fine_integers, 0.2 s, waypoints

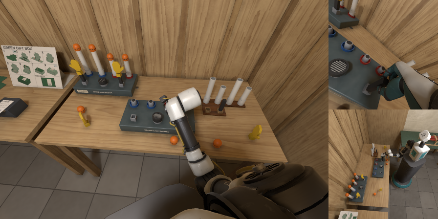R 459 -331 175, 2 -7 -100, 86 -51 5, 5, tips 17 33 124, 18 61 125, 6 45 63, -10 43 56, -22 42 51. Base. Head -25 48. Camera 65 -36 721, 60 -28 -75, -42 -91 0
45913,-33106,17475,26727,15103,-243,549,1690,3260,12404,1779,6118,12548,617,4500,6302,-1006,4311,5563,-2185,4171,5101,0,0,0,-4354,8394

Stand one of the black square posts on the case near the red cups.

45849,-33144,17062,26741,15102,-253,0,2092,5967,11296,2036,3522,11308,617,4452,6328,-1038,4257,5576,-2126,4106,5112,-17,3,-2,-4354,8390
